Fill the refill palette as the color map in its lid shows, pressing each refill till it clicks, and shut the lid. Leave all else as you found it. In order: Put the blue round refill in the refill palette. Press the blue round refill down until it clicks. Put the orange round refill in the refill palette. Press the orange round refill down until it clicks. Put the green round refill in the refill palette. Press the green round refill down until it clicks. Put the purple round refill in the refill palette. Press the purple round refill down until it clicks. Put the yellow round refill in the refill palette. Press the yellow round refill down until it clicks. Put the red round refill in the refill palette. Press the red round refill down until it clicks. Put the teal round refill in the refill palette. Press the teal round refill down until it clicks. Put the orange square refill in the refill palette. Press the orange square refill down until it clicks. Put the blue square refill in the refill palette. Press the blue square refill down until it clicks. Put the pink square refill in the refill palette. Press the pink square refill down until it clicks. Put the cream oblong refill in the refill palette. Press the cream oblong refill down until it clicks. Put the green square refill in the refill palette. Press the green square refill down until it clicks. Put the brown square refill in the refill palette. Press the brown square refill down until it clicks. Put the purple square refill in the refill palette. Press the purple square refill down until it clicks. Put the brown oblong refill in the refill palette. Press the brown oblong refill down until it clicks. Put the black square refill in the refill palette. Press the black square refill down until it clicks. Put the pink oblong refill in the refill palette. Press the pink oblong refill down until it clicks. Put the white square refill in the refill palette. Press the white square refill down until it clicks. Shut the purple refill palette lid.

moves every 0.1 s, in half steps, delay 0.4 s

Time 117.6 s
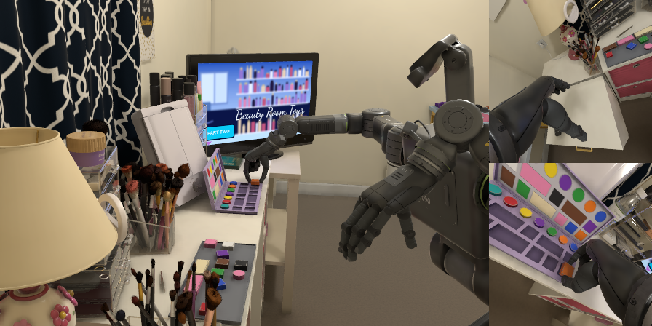C516 R517629669500600500400500510015t515526624i515566625m507544564r490542558l478541552e619575667 L560580434500600500597500524096t515512623i521394624m504394625r487393622l472396602e638567395

R500506500
R500504500t500505499i501495499
Rt500502500i500498500
R502500499t500499500i500501500
Rt500499500i500501500
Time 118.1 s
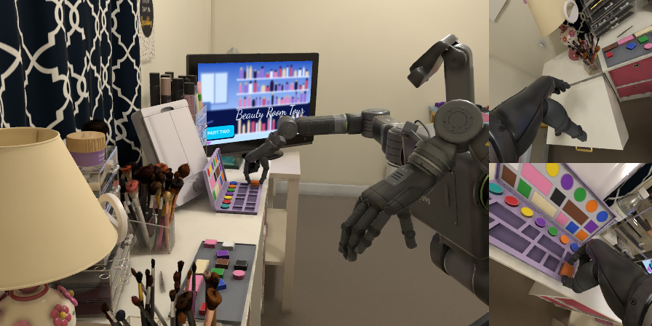C516 R517630668500600500400500509015t515526624i515566625m507544564r490542558l478541552e619575667 L560580434500600500597500524096t515512623i521394624m504394625r487393622l472396602e638567395

Rt500498500i500502500
Rt500498500i500503500
Rt500498500i500504500
Ri500504500
Ri500504500m500500502r500500501l500500501
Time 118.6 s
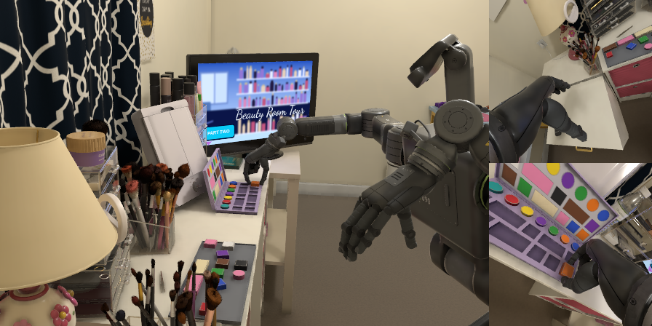C516 R517631668500600500400500509017t515524624i515567625m507544564r490542558l478541552e619575667 L560580434500600500597500524096t515512623i521394624m504394625r487393622l472396602e638567395

Ri500501500m500499505r500499504
Rm500500506l501497503
Rm500500506r500500504l501497504
Rm499500505r500501503
Rr500500502
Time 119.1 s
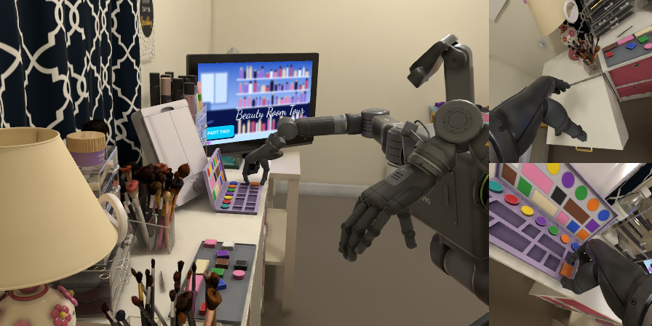C516 R517631668500600500400500509022t515522624i515572625m507544565r490542558l478541552e619575667 L560580434500600500597500524096t515512623i521394624m504394625r487393622l472396602e638567395

Rr500500502l500500502
R500494497
R500482497r500499502
R504472499l500501501
R523478498
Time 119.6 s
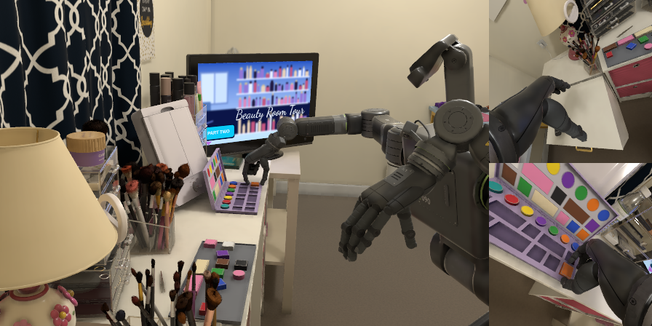C516 R517631668500600500400500509021t515521624i516572625m506543574r490541564l479538557e619575667 L560580434500600500597500524096t515512623i521394624m504394625r487393622l472396602e638567395

R540492494l500501501e540506498
R535504494
R522512497
R510522500
R504526502
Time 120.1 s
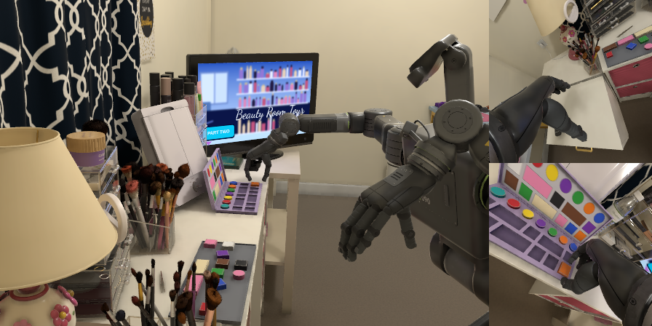C516 R520627668500600500400500509021t515521624i516572625m506543574r490540566l479539559e621575667 L560580434500600500597500524096t515512623i521394624m504394625r487393622l472396602e638567395

R503528505500502497500i499501500
R505532507
Ri499502501
R506530505i499503502
Ri499504502
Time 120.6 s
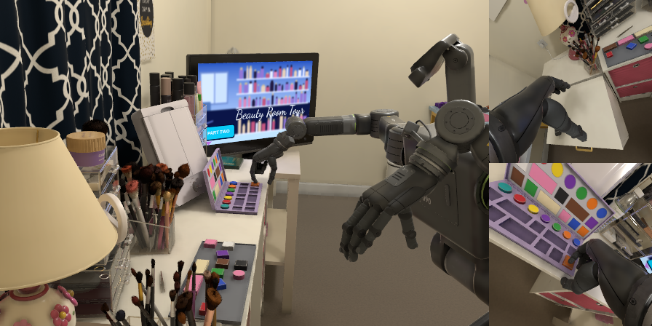C516 R523630668498600500400498509021t515521624i516570625m506543574r490540566l479539559e626575666 L561580434500600500597500524096t515512623i521394624m504394625r487393622l472396602e639567395

hold
R506528505i499505502
R504510502
R503488498i499505502
R498464484i499504501
